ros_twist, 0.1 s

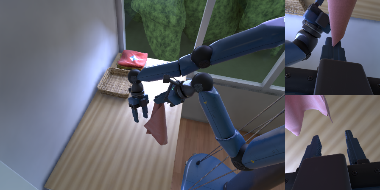R 598 30 203, -28 40 -87, 57 80 18, 50. L 519 46 400, 67 -6 -74, 6 100 -3, 5. Base. Camera 433 581 1036, 19 -63 -75, -95 -31 3

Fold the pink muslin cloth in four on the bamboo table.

right_twist: {linear: {x: -0.023, y: 0.019, z: -0.020}, angular: {x: 0.00, y: 0.00, z: 0.00}}
right_gripper: {position: 0.034}
left_twist: {linear: {x: 0.000, y: 0.000, z: 0.000}, angular: {x: 0.00, y: 0.00, z: 0.00}}
left_gripper: {position: 0.000}
cmd_vel: {linear: {x: 0.000, y: 0.000}, angular: {z: 0.00}}
